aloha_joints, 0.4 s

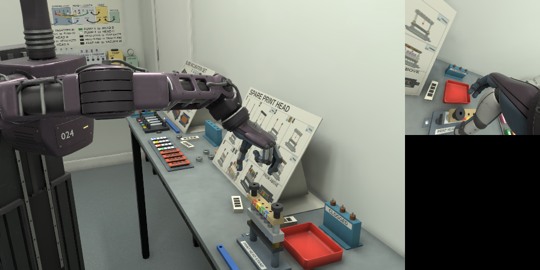R joints 100 6 -104 85 64 -66 76, 552 108 194, 1 -2 -100, 98 22 1, 56, tips 12 -6 103, 20 63 105, 6 63 105, -8 34 56, -18 33 50. Torso joints 716. Base. Camera 803 -676 559, -42 85 -33, 90 44 -3
[1.752, 0.101, -1.810, 1.487, 1.124, -1.156, 1.320, 0.70, 0.012, -0.006, 0.103, 0.020, 0.063, 0.105, 0.006, 0.063, 0.105, -0.008, 0.034, 0.056, -0.018, 0.033, 0.050, 0.716, 0.000, 0.000, 0.000]

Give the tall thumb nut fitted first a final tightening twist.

[1.662, 0.057, -1.637, 1.009, 1.497, -0.950, 0.293, 0.42, 0.013, 0.016, 0.105, 0.020, 0.062, 0.105, 0.006, 0.062, 0.105, -0.008, 0.034, 0.056, -0.018, 0.033, 0.050, 0.716, 0.001, 0.000, 0.000]
